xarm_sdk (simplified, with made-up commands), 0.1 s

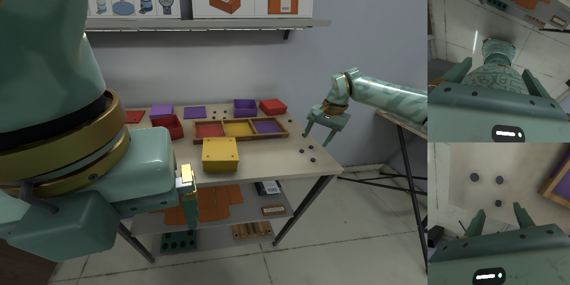R 556 -504 47, 0 0 -100, 87 49 0, 62. L 281 51 227, 0 0 -100, 0 -100 0, 110. Base. Head -13 40. Camera 196 -19 416, 74 -17 -65, -22 -98 0
right.set_servo_cartesian([555.8, -503.5, 47.0, 179.9, 0.0, 119.6])
right.set_gripper_position(477)
left.set_servo_cartesian([281.5, 50.5, 227.5, -180.0, 0.0, 0.0])
left.set_gripper_position(850)
base.move(0.0, 0.0, 0.0)
head.move(-12.6, 40.2)

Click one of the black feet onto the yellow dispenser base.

right.set_servo_cartesian([555.8, -503.7, 40.4, 179.8, 0.0, 119.7])
right.set_gripper_position(214)
left.set_servo_cartesian([281.5, 50.6, 227.4, -180.0, 0.0, 0.0])
